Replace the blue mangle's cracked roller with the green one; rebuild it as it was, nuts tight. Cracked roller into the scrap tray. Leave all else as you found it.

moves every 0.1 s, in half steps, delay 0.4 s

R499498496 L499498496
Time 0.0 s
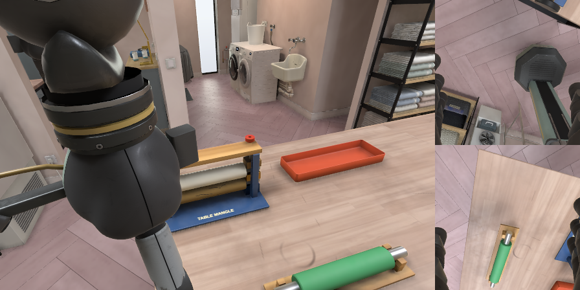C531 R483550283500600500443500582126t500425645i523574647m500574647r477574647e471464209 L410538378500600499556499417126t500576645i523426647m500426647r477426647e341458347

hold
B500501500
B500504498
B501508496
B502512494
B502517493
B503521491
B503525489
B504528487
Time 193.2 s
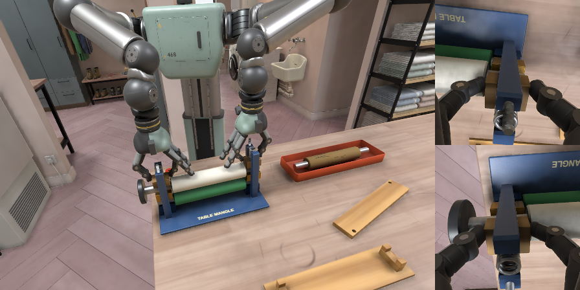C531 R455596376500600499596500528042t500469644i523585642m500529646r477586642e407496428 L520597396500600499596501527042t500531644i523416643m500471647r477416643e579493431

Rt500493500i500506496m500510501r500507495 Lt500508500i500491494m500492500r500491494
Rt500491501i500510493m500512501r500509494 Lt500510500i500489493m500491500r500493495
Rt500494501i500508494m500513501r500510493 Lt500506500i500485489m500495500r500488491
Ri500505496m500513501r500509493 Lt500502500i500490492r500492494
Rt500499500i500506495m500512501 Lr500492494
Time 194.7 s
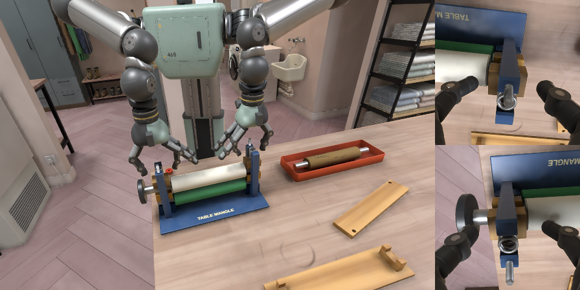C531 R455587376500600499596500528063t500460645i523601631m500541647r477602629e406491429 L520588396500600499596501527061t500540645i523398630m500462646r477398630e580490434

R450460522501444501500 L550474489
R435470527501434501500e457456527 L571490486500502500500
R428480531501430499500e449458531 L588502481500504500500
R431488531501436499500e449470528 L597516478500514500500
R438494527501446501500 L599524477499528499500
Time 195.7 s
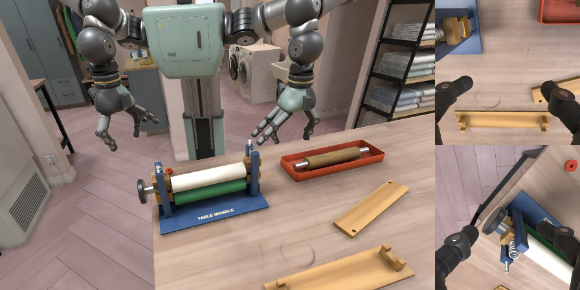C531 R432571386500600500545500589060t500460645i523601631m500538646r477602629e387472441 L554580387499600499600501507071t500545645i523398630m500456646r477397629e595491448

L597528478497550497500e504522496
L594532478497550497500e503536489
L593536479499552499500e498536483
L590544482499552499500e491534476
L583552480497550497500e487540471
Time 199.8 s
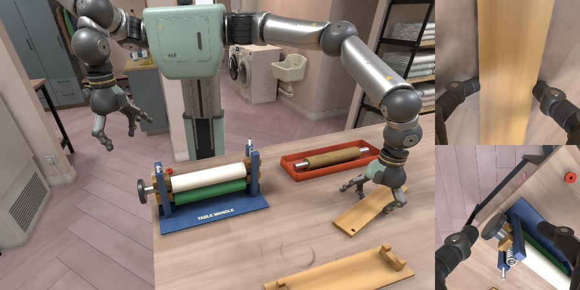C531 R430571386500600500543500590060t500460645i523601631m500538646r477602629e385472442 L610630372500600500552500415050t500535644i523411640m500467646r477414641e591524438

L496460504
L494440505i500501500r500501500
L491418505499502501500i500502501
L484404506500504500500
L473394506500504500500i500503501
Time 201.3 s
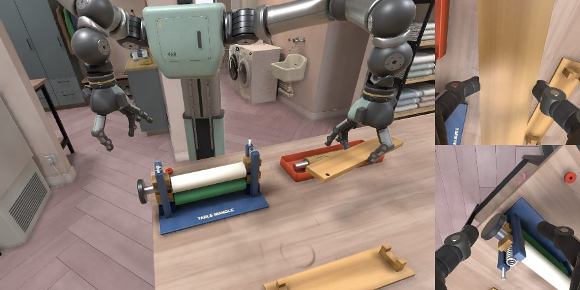C531 R430571386500600500543500590060t500460645i523601631m500538646r477602629e385472442 L583582375500600499543499410050t500534644i523422645m500467646r477422645e597499448

L392480513500506500500e460464472
L389478513501508501500e455470466
L389480513501508501500e452478463
L392482513499506501500e450480464
L392480513499506501500e442466467
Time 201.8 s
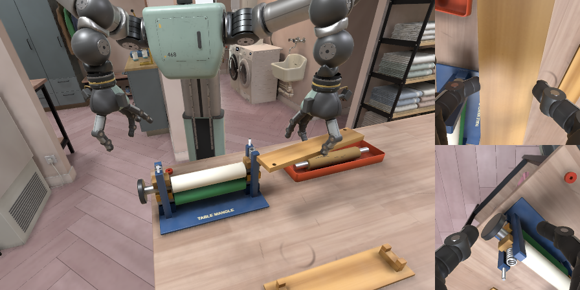C531 R430571386500600500543500590060t500460645i523601631m500538646r477602629e385472442 L557578378501600499538499407050t500534644i523423645m500467646r477422645e592492444

L391480514500508500500e432464465
L392480513500508500500e431476463
L389480513500506500500e429484465
L392480513501506501500e426486468
L396486512501506501500e428490469
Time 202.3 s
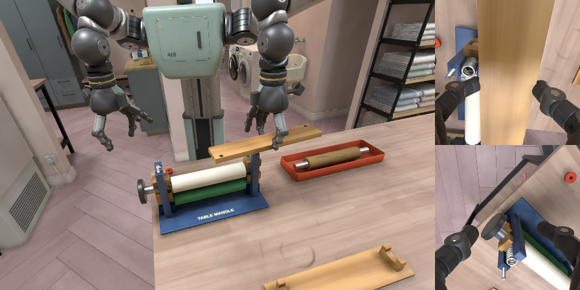C531 R430571386500600500543500590060t500460645i523601631m500538646r477602629e385472442 L524573381501600499531499405050t500534644i523423645m500467646r477422645e575482434

L408496512499504501500e432498471
L429508509e446504477
L454518507
L477522505
L491516503
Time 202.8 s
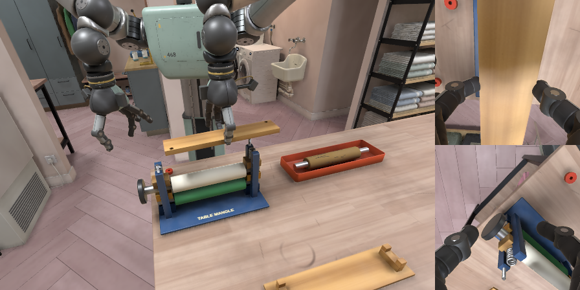C531 R430571386500600500543500590060t500460645i523601631m500538646r477602629e385472442 L495570385500600499526499403050t500534644i523423645m500467646r477422645e556478425

L499510501
L500508503
L501506504
L501504504
L500502503
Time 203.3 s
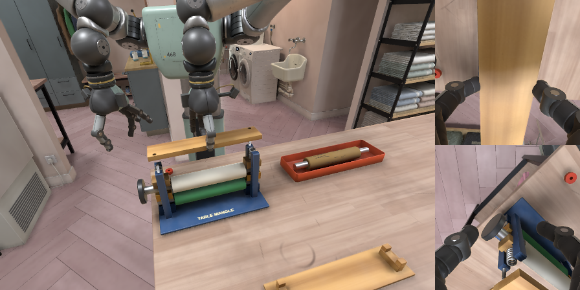C531 R430571386500600500543500590060t500460645i523601631m500538646r477602629e385472442 L488575385500600499525499403050t500534644i523423645m500467646r477422645e551481422

hold
hold
hold
hold
hold
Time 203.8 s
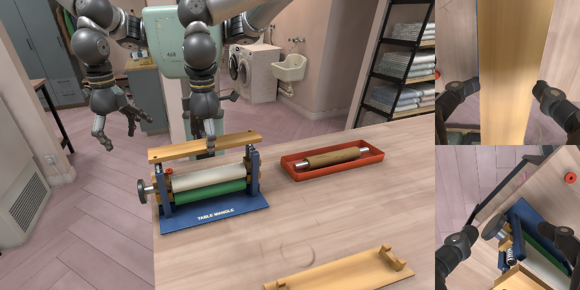C531 R430571386500600500543500590060t500460645i523601631m500538646r477602629e385472442 L488577385500600499525499403050t500534644i523423645m500467646r477422645e551482422

L503498503
hold
hold
L500498503
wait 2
L501498499501502499500
L502500496
L500504497
L500504503
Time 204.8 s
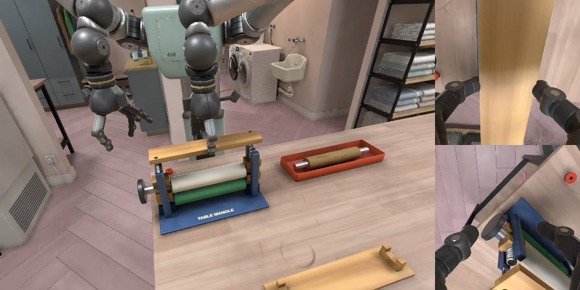C531 R430571386500600500543500590060t500460645i523601631m500538646r477602629e385472442 L489578385500600499525499403050t500534644i523423645m500467646r477422645e551482422

L500504503
L500502503
L500504503
L500504503
L500496503
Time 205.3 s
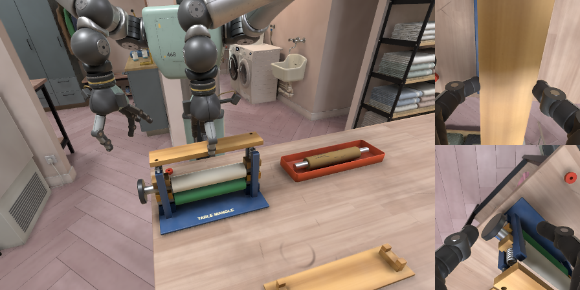C531 R430571386500600500543500590060t500460645i523601631m500538646r477602629e385472442 L489579384500600500525500403050t500534644i523423645m500467646r477422645e550483421

hold
hold
hold
hold
hold
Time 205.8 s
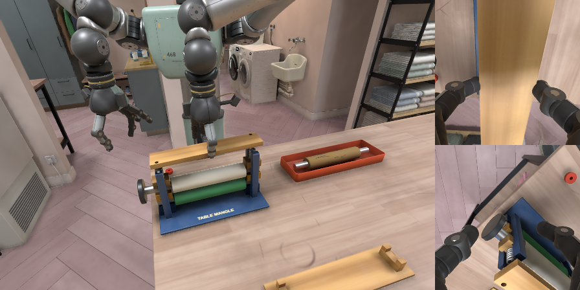C531 R430571386500600500543500590060t500460645i523601631m500538646r477602629e385472442 L489580384500600500524500403050t500534644i523423645m500467646r477422645e550483421

L500498503499500501500
L498500504
L498502504500500503500
L500502503
L500502503
L500504503
L500504503
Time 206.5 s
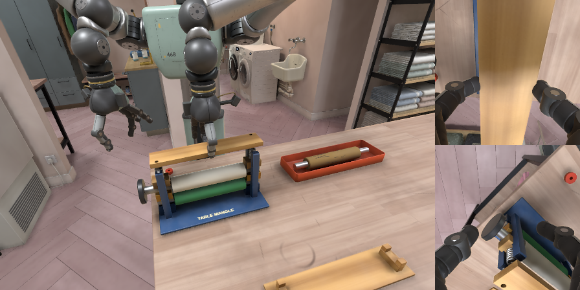C531 R430571386500600500543500590060t500460645i523601631m500538646r477602629e385472442 L489580384500600499524500403050t500534644i523423645m500467646r477422645e551484421

L500504503
hold
hold
hold
L500500503
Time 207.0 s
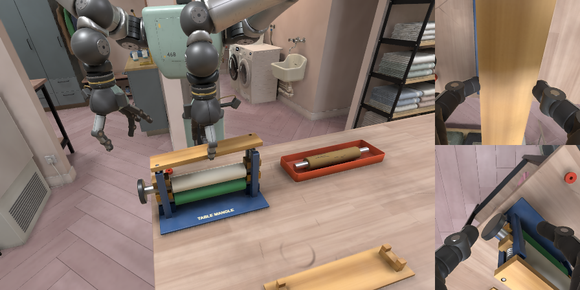C531 R430571386500600500543500590060t500460645i523601631m500538646r477602629e385472442 L489582384499600500525500403050t500534644i523423645m500467646r477422645e551485421

L500506503
L500510503
L500510503
L500508503t500481496m500528492
L500506503t500501500m500501500
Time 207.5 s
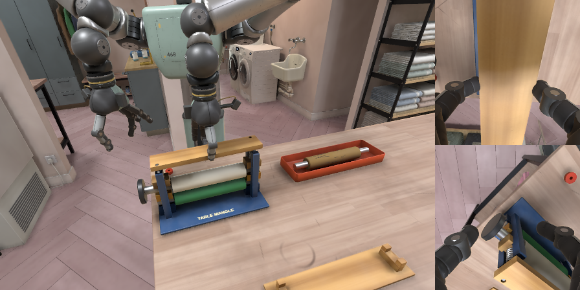C531 R430571386500600500543500590060t500460645i523601631m500538646r477602629e385472442 L489582384499600500525500403050t500534644i523423645m500467646r477422645e551485420

L500504503m500500501
Lm500500499
L500500503t500501500m500501500
L500498503m500500499
Lt500505500i500498499m500497500r500498499
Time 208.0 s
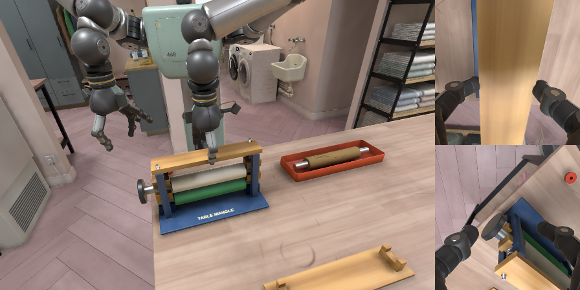C531 R430571386500600500543500590060t500460645i523601631m500538646r477602629e385472442 L489585384499600500525500403053t500536644i523423645m500465646r477422645e551487420

Lt500509500i500488494m500492500r500488494
Lt500509500i500483491m500492500r500483491
Lt500506500i500484490m500495500r500484490
Li500487491r500488492
R501500507t500503500i500502498m500497500 L501496501i500491493r500493494
R504506513500498500500t500505500m500495500 L501492501i500494495r500492493
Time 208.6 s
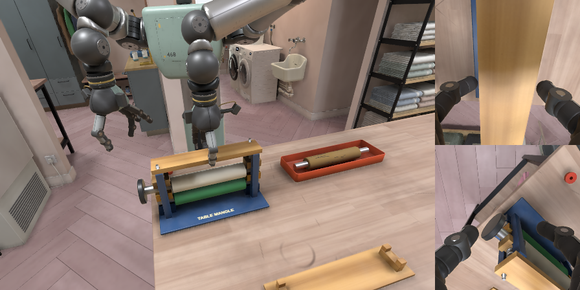C531 R430571386500600500543500590060t500460645i523601631m500538646r477602629e385472442 L489585384499600500524500403067t500543644i523412640m500458646r477412640e551487420

R509514524500492500500 L500484503t500496500i500497497m500504500r500494495
R517524539500482500500t500505500m500495500 L498474504t500493500m500507500
R523532555500466500500t500502500 L501466507500498500500t500490500m500510500
R527540565499446499500t500512498i500500499m500483496r500497503 L505462514500494500500t500493501m500506501
R530544568499434499500t500502500i500503498m500498500r500501500 L513464532500486500500t500491499i500498498m500513498r500501500
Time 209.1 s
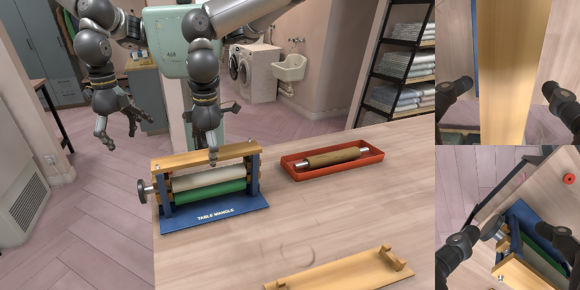C531 R431572388500600500542500591055t500463645i523600631m500535646r477602629e385472442 L489584384499600500524500403072t500546644i523399631m500456646r477401632e551487420

R531548569500430500500t500509499i500502498m500488498r500498502e514504492 L521472552500472500500t500499500i500497497m500501500r500500499e528474521
R530552568500430500500t500497501i500504496m500507502r500501499e522506488 L530484570501454499500t500498500m500502500r500499499e537476525
R529556566500430500500i500504496e523514484 L538496585501438499500t500496500m500506500r500499499e550494524
R527560562501430499500i500504496r500504497e528522480 L539514589503430500500t500483497i500499499m500525493r500502502e554514520
R525566556501428499500t500498500i500504496e532528476 L536530586503428500500t500498500i500496496m500499500r500500501e550526513
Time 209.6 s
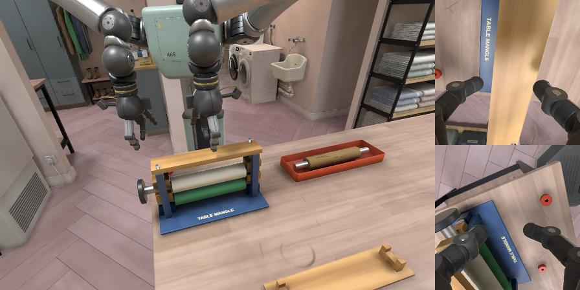C531 R438585405500600500491500600037t500470644i523599632m500525645r477602630e385473441 L492575390499600499536500407047t500535644i523401633m500470646r477399630e557481424

R519572547499430499500r500502498e531538471 L533548576503428500500i500497498m500492502e539534507
R517578539499432499500e521560467 L529566566501428499500i500497498r500499499
R512576530500444500500e514568468 L522580556503428497500i500496496
R505566517500466500500i500504496e501570475 L516588540501428499500r500498498
R501552510500482500500e491564481 L512596530501428499500i500497497
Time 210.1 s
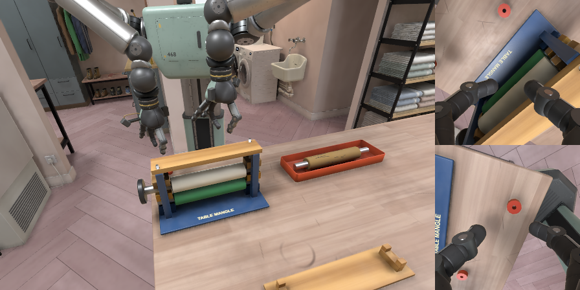C531 R445602421500600500430500572045t500468645i523598633m500530647r477603629e393479436 L502581412499600499584500446036t500529644i523401633m500475645r477397629e571484429

R498532504e488546490 L508594520500430500500e499578479
R497516503i500504496e492528494 L505588514500442500500
L504576510500464500500
R500500503 L501556504499484499500
L498536504
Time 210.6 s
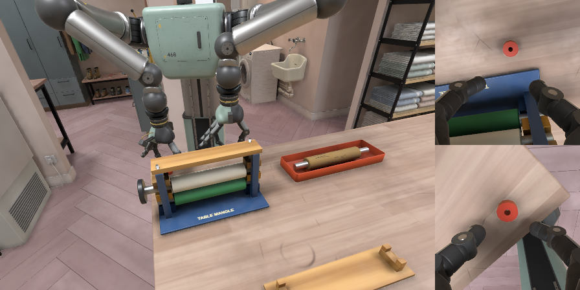C531 R447618425500600500412500547045t500468645i523598633m500531647r477603629e394494430 L507603422500600501600500505045t500532644i523401632m500469647r477399631e573496426

Ri500506494 L498518504500498500500i500496496
hold
Ri500504496
Ri500504496 L499498501
hold
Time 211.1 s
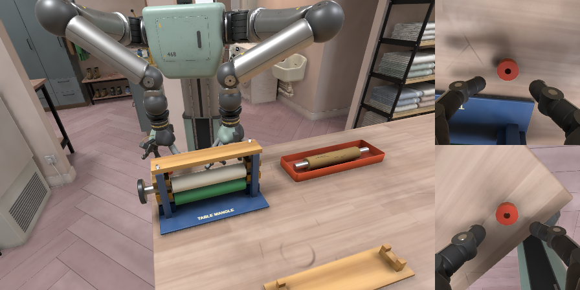C531 R447620425500600500412500548045t500468645i523598633m500531647r477603629e393498429 L507620423500600501596499529045t500532644i523400632m500469647r477399631e571511423

Ri500504496
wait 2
L499498501
Ri500504496
hold
L497498503
L497500503
R499504501i500504496 L499506501
R499512501e489526497 L500512503
R500524503e482544495 L500522503497502500500
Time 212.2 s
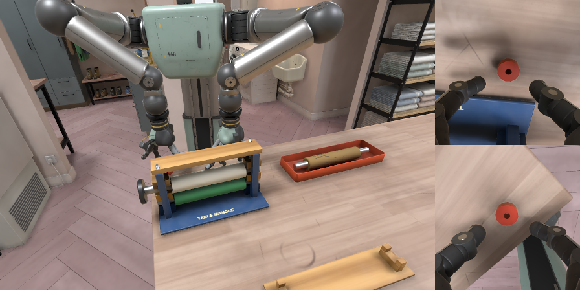C531 R447620425500600500412500548045t500468645i523598633m500531647r477603629e393498429 L507620423500600501596500529045t500532644i523400632m500469647r477399631e571511423

R497532503501500499500 L500530503
R497528503i500504496 L500528503
R500522503e490530498 L500522503
R498516504e489534500 L500516503
R498510504t500502500i500505495m500498500e492524500 L500510503t500499501i500497497m500502500r500498498
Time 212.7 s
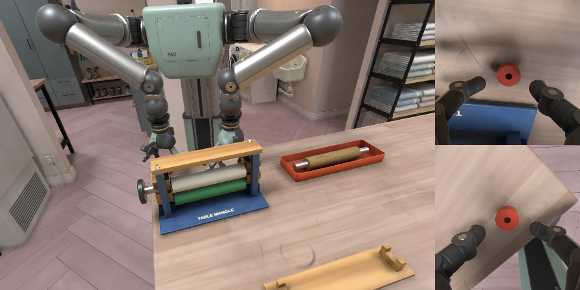C531 R447625425500600500412500548045t500468645i523598633m500531647r477603629e391505428 L507625423500600500596500528045t500532644i523400632m500469647r477399631e570514422

R499506501t500505500m500495500e494514500 L499506501t500496501m500506500
R499506501t500509500m500491500 L499506501t500492500m500509500
R499502501t500511500m500489500 Lt500489500m500511500
R500500503t500512500m500488500 Lt500488500m500511500
Rt500506498i500504497m500491497r500498502 Lt500497499i500497497m500504499r500498498
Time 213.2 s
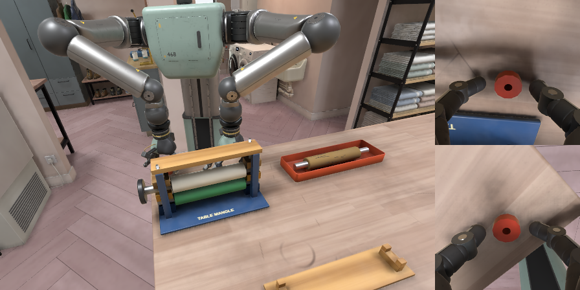C531 R447629425500600500412500548044t500468645i523598634m500530647r477603629e390511428 L507629423500600500596500528044t500532645i523401632m500470647r477399631e570517422

Rt500512496i500501499m500482493r500494505 Lt500492497i500499499m500512495r500500499
Rt500516493i500497502m500475488 Lt500487495i500501501m500522491r500503502
Ri500493505m500477490r500494505 Lt500484494i500504503m500525489r500505504
R498498504t500517494i500494505m500476490r500494505 Lt500484494i500505504r500505504
R497488503t500516494i500493505r500494505 L497488503t500483494i500506504r500504503
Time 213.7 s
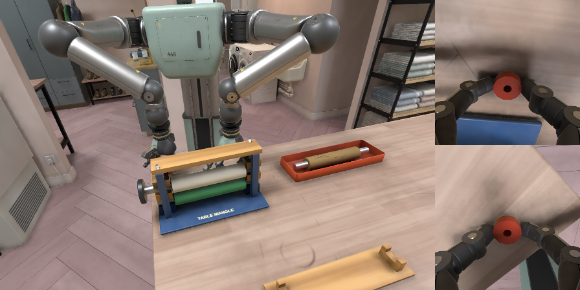C531 R447629424500600500412500548023t500478645i523599632m500519646r477601631e389512428 L507630423500600500596500528024t500522645i523402633m500481646r477401632e570518422

R499476501500498500500i500493504r500493505 L497472503i500506504
R500456497500494500500 L499452501r500502501
R502438490500488500500i500494504 L499432501i500506503r500502501e512456508
R502420479500474500500i500493504r500498501 L499412501e512440510
R506408465499460499500r500497502 L500398500500496500500i500506503r500504502e519434518
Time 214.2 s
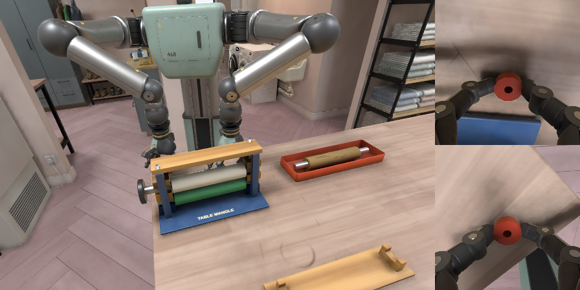C531 R447627425500600500412500547021t500479644i523589639m500518646r477592638e389510428 L507627423500600500596500528021t500521644i523409639m500482646r477409639e570516422

R507408452500452500500i500497501r500497502 L500390497500480500500i500506503r500505503e518434522
R509414442500448500500i500498501 L502390496500462500500i500506503r500505503e519436526
R511420432500448500500i500497501r500499500 L505390490503444500500e516426532
R511426427500448500500 L506392486503434500500e511422536
R511430421500446500500 L509392478500428500500e508418541
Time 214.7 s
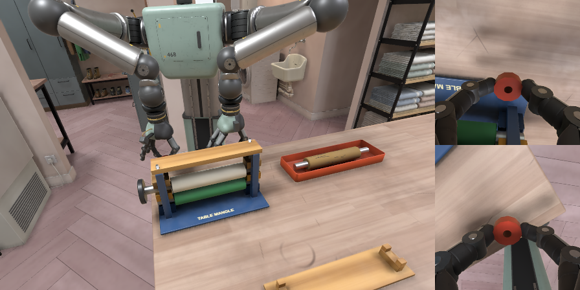C531 R448606417500600500402500520021t500479644i523581644m500518646r477587641e388494431 L507603422500600499594501534021t500521644i523417643m500482646r477414641e575501426

R513436420500448500500r500497502 L514398474500428500500e507430543
R513438420499448499500r500495502 L520412465501434499500e504442540
R511436418499448499500 L524430456501440499500e503460530
R510438423500450500500 L529454446500446500500e502484514
R511440424500454500500r500497501 L533472439500448500500e501498501
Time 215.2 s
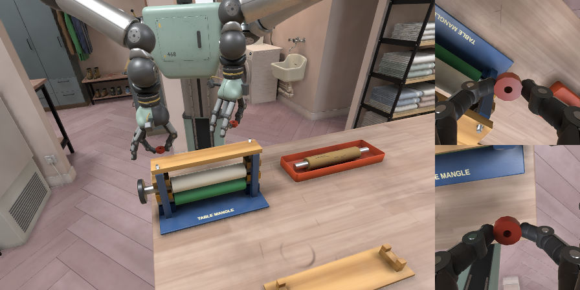C531 R452586396500600501404500471021t500479644i523578645m500518646r477585642e397480434 L510574417500600499557501582021t500521644i523421645m500482646r477417643e579480437

R510452434500466500500 L533494445500456500500e499508493
R509466448499480499500 L526514457499466499500
R504488466497490500500 L514534474499476499500
R499504484 L505544487499484499500
R497514497 L500540497
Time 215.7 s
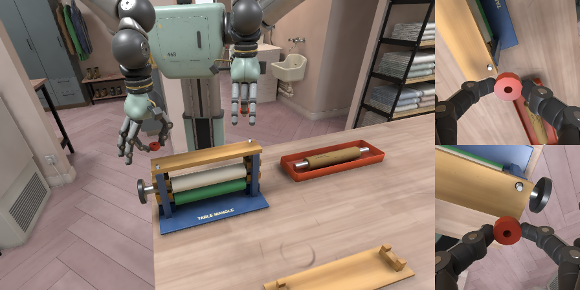C531 R456570374500600501425501434021t500479644i523578645m500518646r477579644e414475436 L519563402500600500509500600021t500521644i523421645m500482646r477417643e580475442

R496518501 L499528501500498500500
L498512504
R498504504
hold
hold
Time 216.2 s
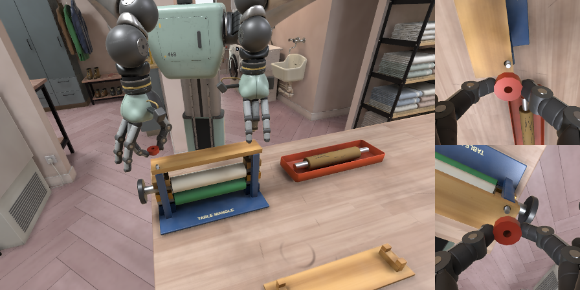C531 R456571369500600500428500430021t500479644i523578645m500518646r477578645e419478435 L521573398500600500496500600021t500521644i523421645m500482646r477417643e580481438

Rt500519493m500472487 L497498503t500481492m500528487r500501500
R499506501t500523490m500466482 L496506501t500477490i500501500m500534483
R500514503m500465482 L493514501t500476489m500534481r500501500
R500518503t500523489m500465481 L494518503m500535481r500503501
R500518503 L494518503
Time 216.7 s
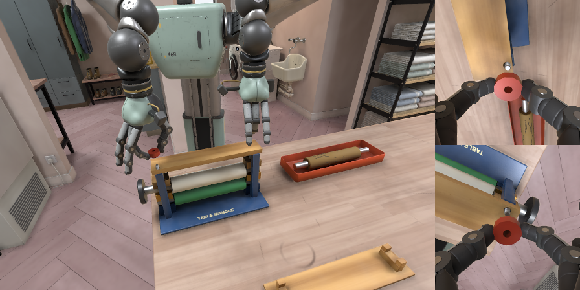C531 R457571369500600500428500430021t500479644i523578645m500518646r477578645e418478435 L521573398500600500496500600021t500521644i523421645m500482646r477417643e581481438

R500518503 L496516504r500503501
R498516504 L497514503
R497512503499500499500 L498510504
R497508503 L500506503
R497504503 L497504503
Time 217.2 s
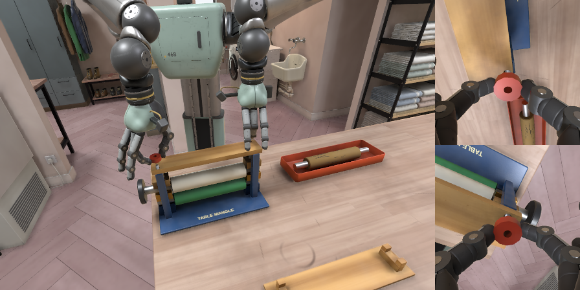C531 R457576369500600500428500430021t500480644i523578645m500518646r477578645e419480433 L520578397500600500496500600021t500521644i523422645m500482646r477421644e580483437

R498506504 L497504503
L500504503
L500504503
L500506503
hold
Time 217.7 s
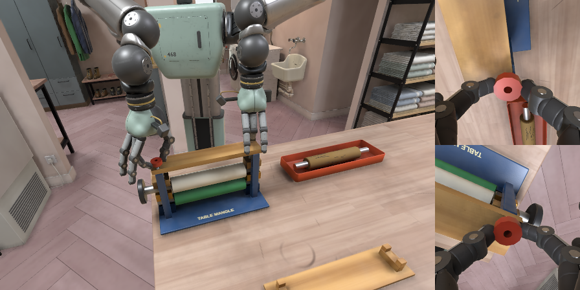C531 R457579368500600500428500430020t500480644i523578645m500519646r477578645e418482433 L520581398500600500496500600021t500521644i523422645m500482646r477422645e580485436

R498506504 L499504501
hold
R497506503 L500504503499500499500
hold
L499504501500500500500
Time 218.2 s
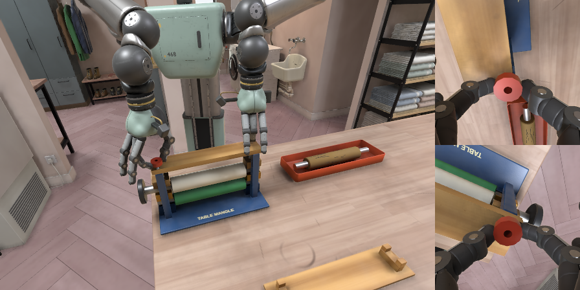C531 R457579368500600499428500430020t500480644i523578645m500519646r477578645e418482433 L520581398500600500496500600021t500520644i523422645m500482646r477422645e580485436

hold
hold
R498506504503522500500 L500504503500522500500
R498506504503548500500t500522491m500466483 L500504503500548500500t500477490m500534482
R497506506501576501500 L498504504501576499500
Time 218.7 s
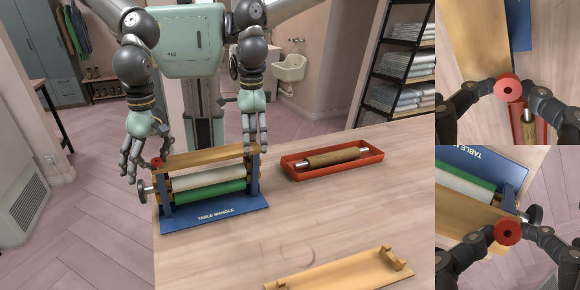C531 R457579368500600499428500430020t500480644i523578645m500519646r477578645e418482433 L520581398500600499496501600021t500520644i523422645m500482646r477422645e580485436

R497506506501596501500 L498504504501596499500t500478491m500533483e489488497
R497506506500604500500 L498504504500604500500
R497506506500606500500 L498504504500606500500
R498506504501608501500 L498504504500608500500e490488498
R497500500501608501500t500522491m500467484e503522494 L500504506501608499500
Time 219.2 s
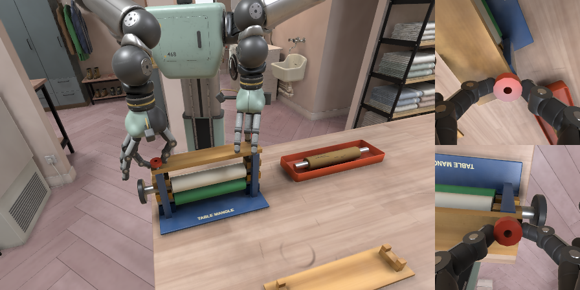C531 R457579368500600500403500476020t500480644i523578645m500519646r477578645e417486431 L520581398500600500546500589021t500520644i523422645m500482646r477422645e579484436

R496498501500608500500e503510497 L500504506501608499500e497506494
R496498501500606500500e501506499 L500504506500606500500
R497500503499606501500e501504499 L501504507500606500500
R497500503499606501500e500502500 L501504507500608500500
R494500503500606500500e504504499 L501504507500608500500e500508494
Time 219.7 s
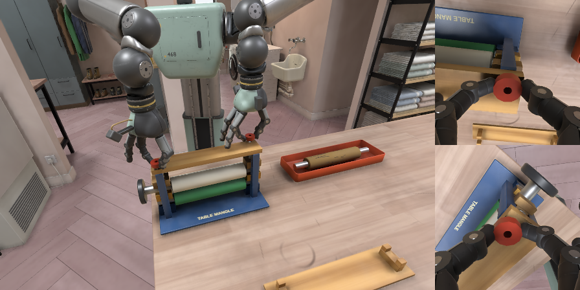C531 R457579369501600500427500569021t500480644i523578645m500518646r477578645e415491429 L520581398500600500600500509021t500520644i523422645m500482646r477422645e578482436

R496500504500606500500e506506497 L503504506499608499500
R496500504500606500500e504506499 L503504506499606499500e499508496
R496500504500606500500e504504499 L503504506499606499500
R497500506499606501500e509504497 L503504506500606500500
R497500506500604503500e509506497 L504504504500606500500e500512494
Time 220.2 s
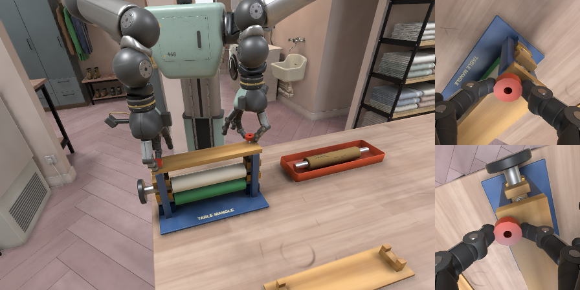C531 R457580368500600500518500598021t500480644i523578645m500518646r477578645e415491429 L520581398500600499561500421021t500520644i523422645m500482646r477422645e579481437

R497500506501606501500e510506499 L503504503499608499500
R497500506500606500500e507502499 L503504503499606499500
R497498506499606501500e507504499 L503504503499606499500
R498498504500606500500e510506499 L503504503499608499500e499514493
R500498506500606500500e511506498 L503502503500608500500
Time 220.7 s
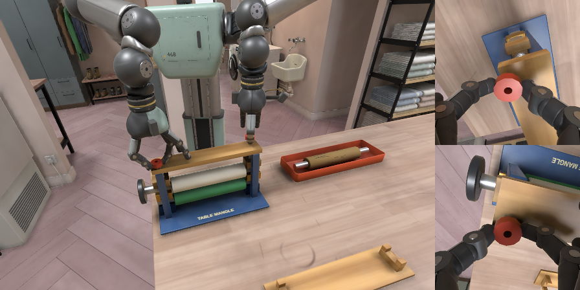C531 R457580368500600500593500538021t500480644i523578645m500518646r477578645e415491429 L520581398499600499466499406021t500521644i523422645m500482646r477422645e579482437

R500498506501606501500e510504499 L501502501500606500500
R500498506501606501500e513504499 L501502501499606499500
R500498506500604500500e510504499 L501502501499606499500e499508493
R500496506499606501500e507504499 L501502501500606500500
R501496504501604501500e508504500 L501500501500604500500
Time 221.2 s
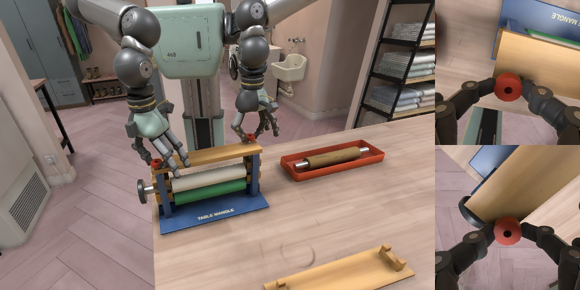C531 R457580368499600500581500441021t500480644i523578645m500518646r477578645e415491429 L520581398499600500402500478021t500521644i523422645m500482645r477422645e579481437

R500496503500604500500 L499500501499606501500e497500497
R500496503500598500500 L499500501499600501500m500532484
R500496503500562500500 L500500503500562500500
R500496503500522500500 L500500503500522500500
hold
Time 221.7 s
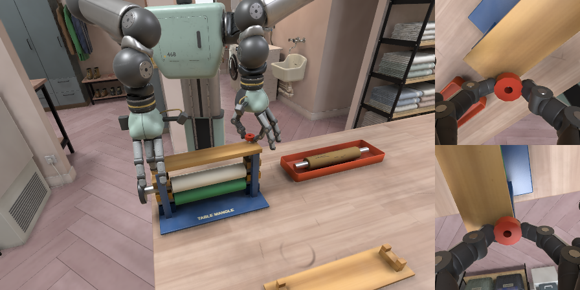C531 R457580369500600500495500400021t500480644i523578645m500518646r477578645e415492429 L520581398500600500428500570021t500521644i523422645m500482646r477422645e578481437

hold
R500496503500492500500t500517493m500475489 L500500503500492500500t500483493m500525489
R500496503500484500500t500506498m500491497 L500500503500486500500t500494498m500509497
R500496503500476500500t500499500m500500501 L500500503500476500500t500501500m500500501
R500496503501464499500m500501500e513488505 L500500503501464499500m500499500
